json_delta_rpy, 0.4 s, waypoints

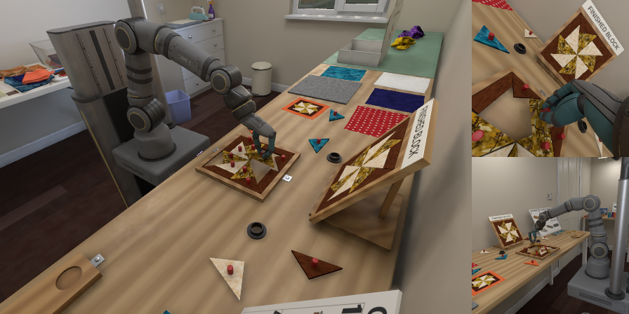R 519 34 66, 0 0 -100, 100 -5 0, 5, tips 13 29 104, 18 46 106, 3 48 105. Base. Camera 782 -443 462, -48 64 -60, 82 57 -5

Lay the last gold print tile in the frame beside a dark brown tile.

{"arm": {"position": {"x": 2.0, "y": 21.8, "z": -7.0}, "rotation": {"roll": 0.0, "pitch": 0.0, "yaw": 1.0}, "grip": 0.00, "thumb": {"thumb_x": 0.0, "thumb_y": 4.2, "thumb_z": -0.7}, "index": {"index_x": -0.5, "index_y": -2.9, "index_z": -0.7}, "middle": {"middle_x": 0.3, "middle_y": -0.8, "middle_z": -0.1}}, "base": {"forward": 0.0, "left": 0.1, "turn_left": 0.0}}
